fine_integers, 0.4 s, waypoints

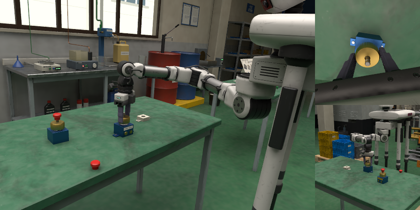R 744 126 78, 0 1 -100, 28 -96 0, 54. Base. Camera 42 879 446, 55 -79 -28, -81 -59 8
74387,12644,7794,-31045,-4463,-31,5376,0,0,0

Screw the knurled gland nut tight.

74355,12672,7785,-31351,-1022,-43,4368,39,45,1
